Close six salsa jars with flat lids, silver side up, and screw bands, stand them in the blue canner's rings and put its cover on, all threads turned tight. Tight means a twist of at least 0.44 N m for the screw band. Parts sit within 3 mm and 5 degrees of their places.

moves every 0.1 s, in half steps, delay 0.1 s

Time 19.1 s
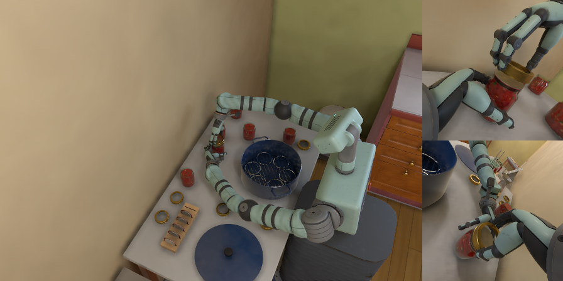C549 R497848551501600500450500413058t513504605i518574606m503575605e577804556 L496867550555534576581500442081t513510603i518413605m503410606e530836442

Rt499525497
hold
hold
R505496499
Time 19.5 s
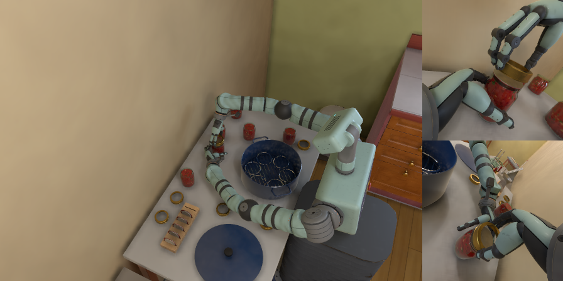C549 R497848551500600500450500413058t511504604i518574606m503575605e577804556 L496867550555534576581500442081t513510603i518413605m503410606e530836442

L505496499t500495501i500505500m500506499
L506498501t500489501i500511500m500511499
L507498504t500487501i500510500m500511500
Rt502525497 Lt500487500i500494498m500512500
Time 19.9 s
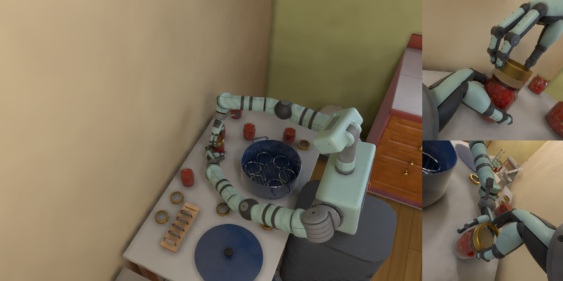C549 R497848551500600500450500413058t511504604i518574606m503575605e577804556 L497867551555534576581500441067t513501605i518423606m503420605e531836444

Lt500498500i500495500m500502500
Lt500491501i500506501m500503500
Lt501481500i499517501m500506500
Lt501476498i499517500m500509499
